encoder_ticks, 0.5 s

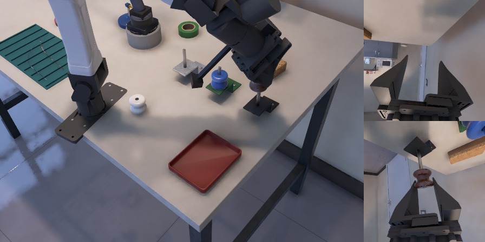R joints 20 1 113 26 68 -22, 414 -120 116, 43 55 -71, -78 63 2, 38. L joints -3 -56 151 30 84 -11, 285 304 112, 81 -6 -58, 14 99 10, 75. Camera 614 -704 636, -40 55 -73, 84 53 -5
2276,2056,3337,2342,2823,1794,38,2013,1416,3768,2393,3008,1921,75

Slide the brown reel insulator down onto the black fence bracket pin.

2276,2080,3337,2331,2823,1794,28,2013,1416,3768,2393,3008,1921,75
